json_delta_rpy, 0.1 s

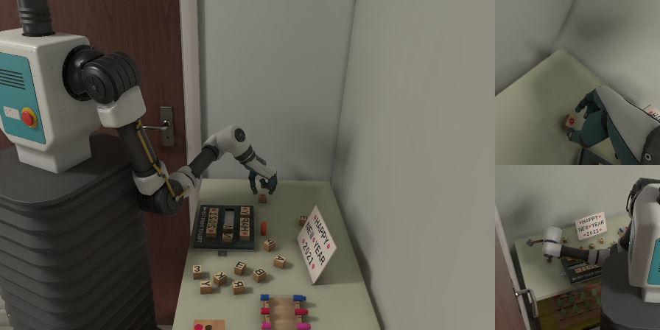R 435 -376 862, 0 0 -100, 45 -89 0, 21, tips 15 22 124, 15 72 125, 6 44 74, -10 40 66, -22 39 60. Base. Camera -671 -852 1583, 80 39 -46, 45 -89 2

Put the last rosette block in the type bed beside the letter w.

{"arm": {"position": {"x": 0.4, "y": -0.2, "z": -4.3}}}
